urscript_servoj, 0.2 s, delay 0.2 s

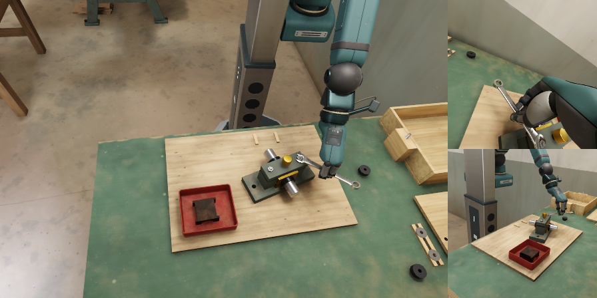R joints 97 39 102 2 15, 13 -613 117, 15 -4 -99, -32 -95 -1, 7, tips 18 33 125, 20 57 126, 4 53 124. Torso joints 694. Base. Camera -306 -972 725, 7 57 -82, 100 -3 7
servoj([1.6859, 0.6728, 1.7755, 0.0421, 0.2626])
rq_move(236)
set_thumb([0.018, 0.033, 0.125])
set_index([0.020, 0.057, 0.126])
set_middle([0.004, 0.053, 0.124])
set_torso([0.694])
set_base([0.000, 0.000, 0.0000])

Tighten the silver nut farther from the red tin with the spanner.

servoj([1.6781, 0.6740, 1.7759, 0.0316, 0.2599])
rq_move(255)
set_thumb([0.012, 0.057, 0.116])
set_index([0.020, 0.043, 0.120])
set_middle([0.005, 0.049, 0.122])
